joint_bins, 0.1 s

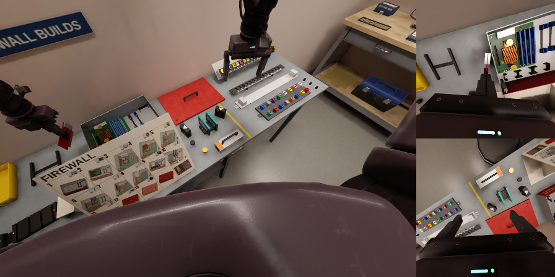R joints 135 28 -132 89 -73 39 142, 535 -200 340, 0 0 -100, 0 100 0, 110. L joints 105 60 -118 61 -80 14 -83, 517 528 181, 0 0 -100, 12 -99 0, 1. Torso joints 816. Base. Camera 121 -7 669, 48 -8 -87, -17 -99 0

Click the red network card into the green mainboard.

128 128 128 128 128 128 128 255 129 120 121 127 133 133 156 0 128 128 128 128
